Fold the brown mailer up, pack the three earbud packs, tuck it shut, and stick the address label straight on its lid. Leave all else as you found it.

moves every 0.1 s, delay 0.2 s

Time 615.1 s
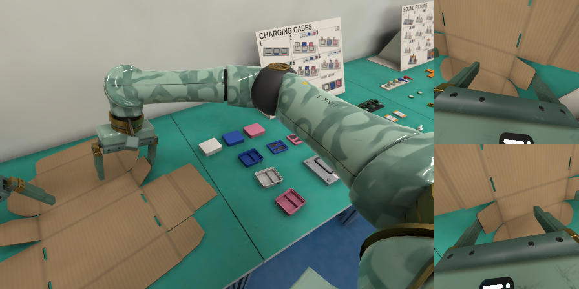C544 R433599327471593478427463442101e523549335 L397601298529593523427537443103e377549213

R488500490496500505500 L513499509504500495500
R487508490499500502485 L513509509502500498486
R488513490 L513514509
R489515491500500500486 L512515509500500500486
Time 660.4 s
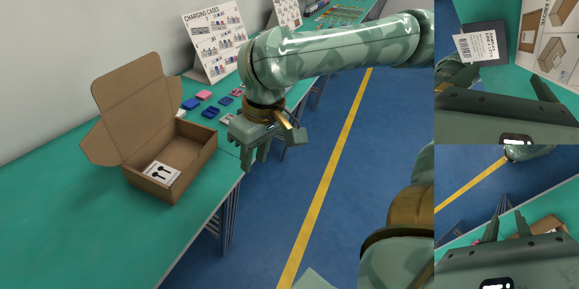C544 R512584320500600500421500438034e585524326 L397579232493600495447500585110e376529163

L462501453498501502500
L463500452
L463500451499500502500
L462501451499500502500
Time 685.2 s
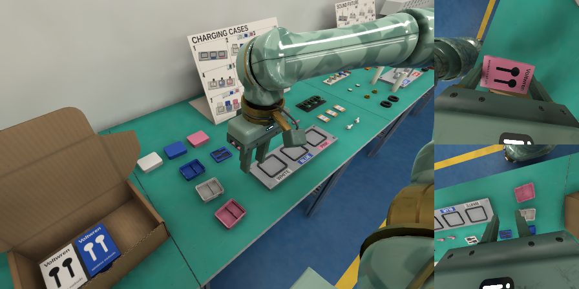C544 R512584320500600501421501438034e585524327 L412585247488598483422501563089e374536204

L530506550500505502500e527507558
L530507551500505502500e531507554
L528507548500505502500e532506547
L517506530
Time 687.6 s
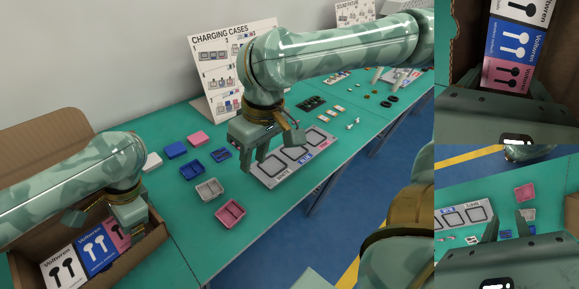C544 R512584320500600501421500438034e585524327 L445615295482597482430500571100e408560249

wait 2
R482498507501488509512 L500482500
R463496515501476519500 L500464500
R456495517502472523500 L500453500
R455495517502472523500 L499452497500500500460e494462502
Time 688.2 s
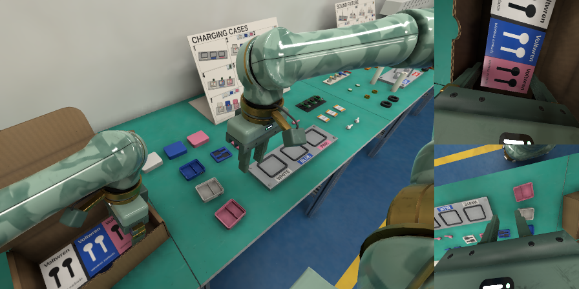C544 R509584321495600501426497433035e584524327 L445612294482597482430500571100e407558250

R455494517502471524500 L493461481501500497460
R456493517502471524500 L485474463503501493460
R456492515502471524500 L479479456505502490486
R456492515502471524500 L478478456506501488500e455502451
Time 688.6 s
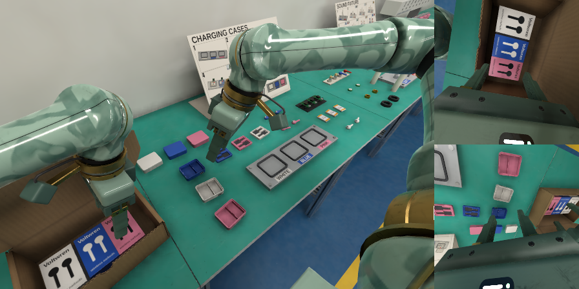C544 R489581327465593493464479409046e582529329 L444593291483597483430500572060e402543248

R457493516502471524500 L477476460507501485500e459509444
R458492515502471524500 L474475464509501482500e462515436
R459492514503472524500 L470474471513500478500e468523429
R458492514502471524500 L466475475516499475500e476531422
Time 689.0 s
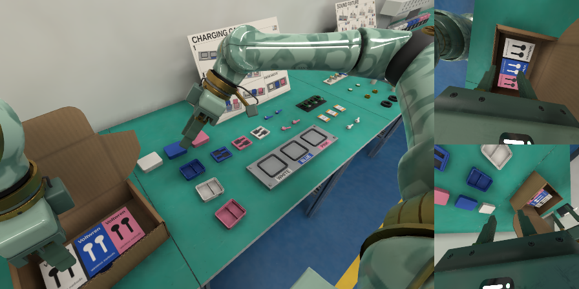C544 R469578334441575470520478405046e571536334 L433582272503600495433506574046e380545221

R459491513502471523500e447533510 L463479475518498476500e486531419
R462491512502473522500e442537505 L461483473519498478500e496527417
R478496507501484514500e461525501 L460487472519497480500e504520418
R492499502 L457489476519496482500e511512425
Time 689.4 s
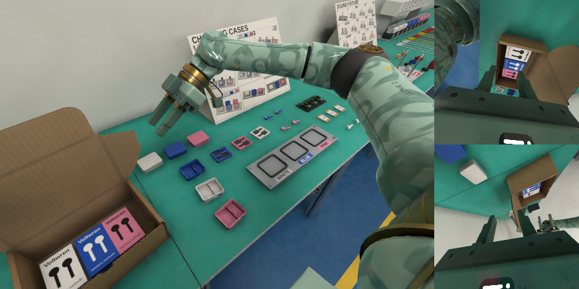C544 R451574339438555445563494423046e549548339 L419572261536591520434510575046e374557187

R500499499501500501500 L455491491520496483500e513511447
L453494509521496484500e512518475
R500501501500500500500 L458499528520496486500e508527507
L467501537516497489500e504529527
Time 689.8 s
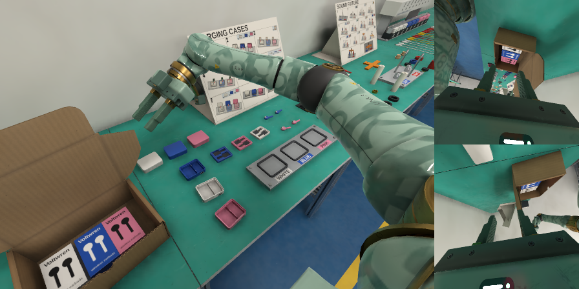C544 R447573341438550439570500429046e546550339 L400567255556568547433505574046e378563165

L482501527509498494500
L495501511
hold
hold
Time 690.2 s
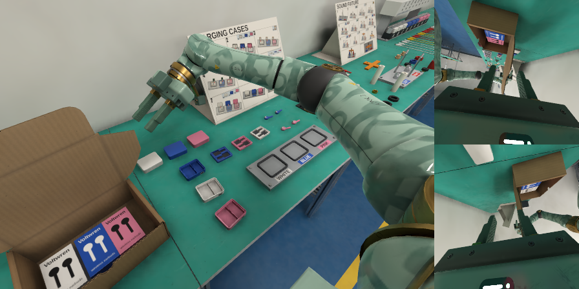C544 R447574340438550439570500429046e546550338 L388567265562550560430501572046e380571172

hold
hold
L515499516
L530499532500499500494
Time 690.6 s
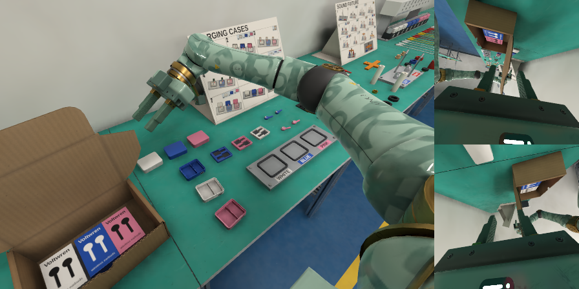C544 R447574341438550439570500429046e546550338 L389567266562550560430500572046e380571172

L537501539
L537504536501499500491
L535505533501500500500
R499499498 L532505530500500500490
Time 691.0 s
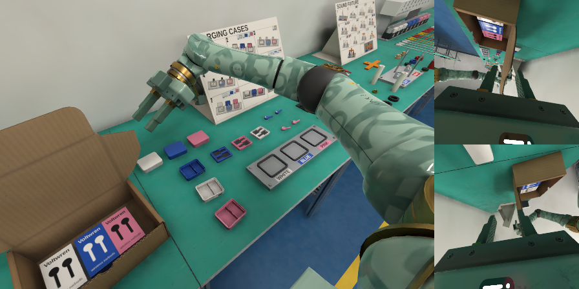C544 R447574341438550439570500429046e546550338 L400568278562550561430500571030e380576185

R492498494 L520502519
R485498488500499500500e488508499 L508500507500500500480
R483498484e487512498
R487500482e493513497
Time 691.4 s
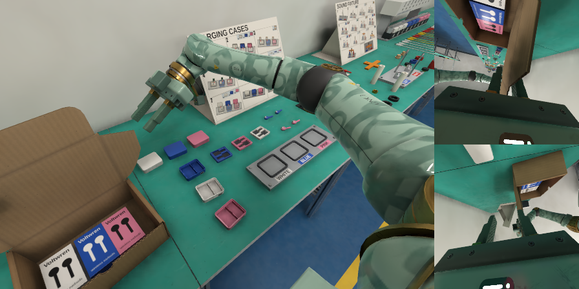C544 R445573339439550439570500429046e543551338 L411569289562550560430501571006e382578193

R501499479e507514497 L501500500
R512499475e519513498
R512499472
R506500468
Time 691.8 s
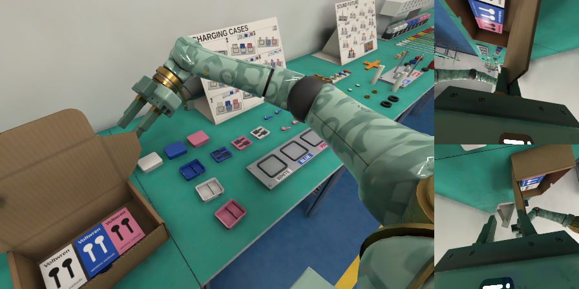C544 R443574331439550439571500429046e545557337 L411570289562550560430500571003e382578194

R496500467
R487500468
R480500471
R478500476 L500500500501499500500
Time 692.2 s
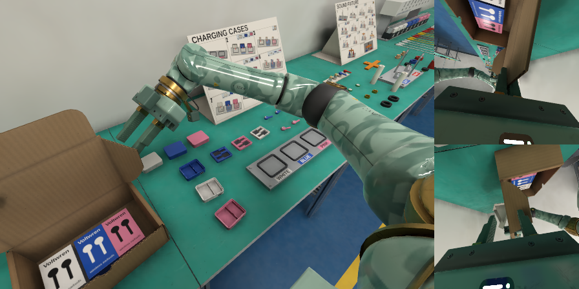C544 R444573318438550439571500429046e548559337 L411569289562550560430501572003e382578194

R477500480
R479500484500500500488
R485500493 L501500500500500500500
R491499501500501500464
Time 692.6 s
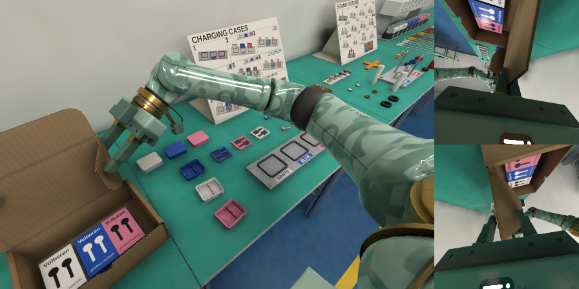C544 R435573308439550438571500430046e540560336 L411569289561550561430500571003e382578193

R495499505
R497499503 L498499498500499500527
L489498488e499500490
R499499501 L477496478501500500523
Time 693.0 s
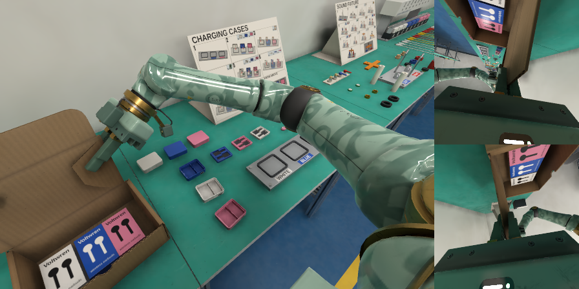C544 R431573308439550438571500430008e537560336 L411569289562550560430500571007e382578193

L468498469
L464502464500500500500
L462506463
L462508466
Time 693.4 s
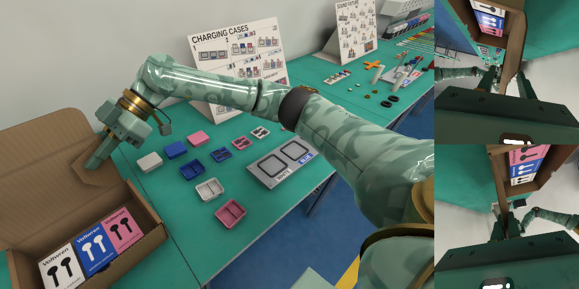C544 R431573309439550438571500429008e537560336 L401569279561550561430500571046e380575181

L466509481
L472509498
R501500500500500500500 L482508514
L491507523
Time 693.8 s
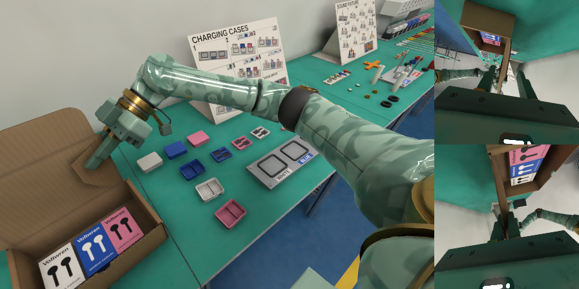C544 R431573309439550439571500429008e537560336 L385572268561550561429500571046e380573175

L506504525
R500499500 L518501521
L525500504
L526499489
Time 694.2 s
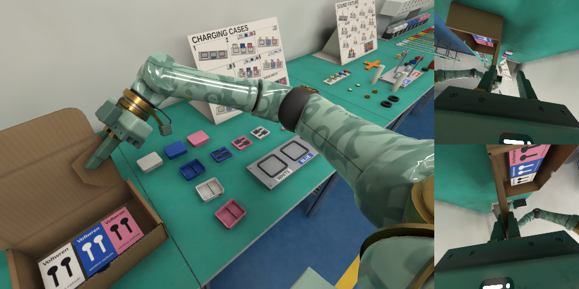C544 R431573309439550438571500429008e537560336 L384575277562550561430500571046e380575184

L528499486e506508483
L532499493
L534500503
L532500511
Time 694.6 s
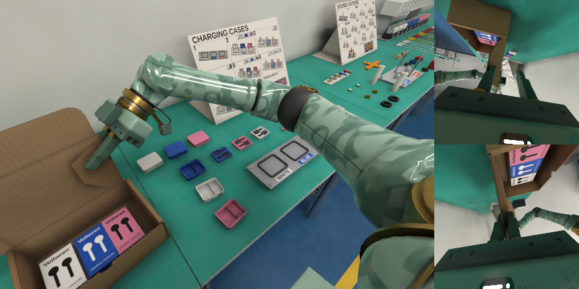C544 R431573309440550438572500430008e536560336 L395575275561550561429500571045e382578178

L528500517
R500499500 L524500521
L521499522
L517499520500500500488
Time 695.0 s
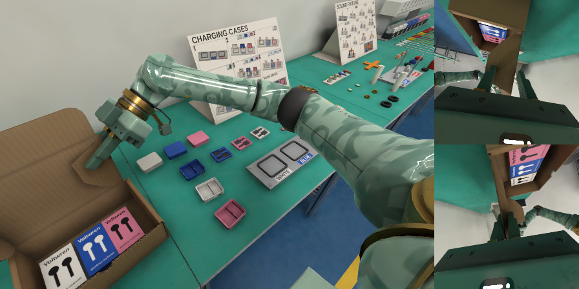C544 R431573309439550438571500430008e536560336 L406575279561550561429500571046e383580182

L508499514
L499500508500500500460
L496500505500499500466
L498500503
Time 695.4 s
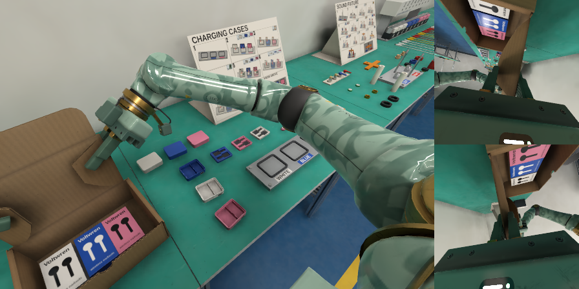C544 R431573309439550438571500430008e536560336 L413575287562550560430500571034e384582190

L499500502
L499499500500500500514
L499496496
L496492491
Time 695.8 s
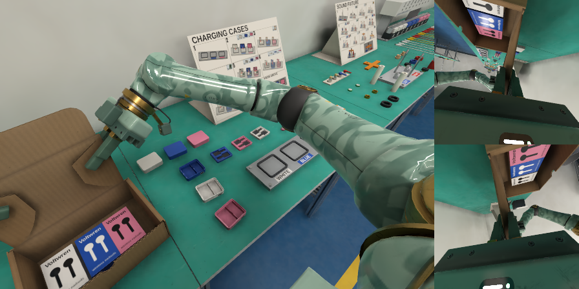C544 R431574309440550438572499430008e536560336 L411575289562550560430500571009e384581192

L485484481
L473476473
L467470469
L470470472e491480481
